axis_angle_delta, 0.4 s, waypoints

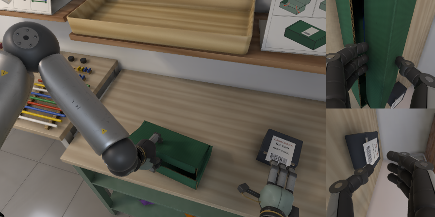R 576 -313 131, 97 1 -23, 23 -3 97, 23, tips 0 -21 145, 23 20 147, 0 20 147, -23 19 146. L 496 63 103, 64 1 -77, 77 1 64, 46, tips 0 35 145, 23 -29 146, 0 -29 146, -23 -31 147. Base. Camera 179 -173 763, 57 35 -75, 46 -88 -6

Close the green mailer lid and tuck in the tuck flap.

right position: 0.2 0.1 -0.4; rotation: 0.15 0.20 0.97 0.3; gripper: 2.4; thumb: 0.0 0.0 0.0; index: 0.0 0.0 0.0; middle: 0.0 -0.1 -0.1; ring: 0.0 0.0 0.0
left position: 0.0 0.0 -0.4; rotation: -0.20 0.98 -0.05 1.0; gripper: 4.2; thumb: 0.0 -0.5 0.0; index: 0.0 -0.3 0.1; middle: 0.0 -0.2 0.1; ring: 0.0 0.0 0.0
base: 0.0 0.0 0.0
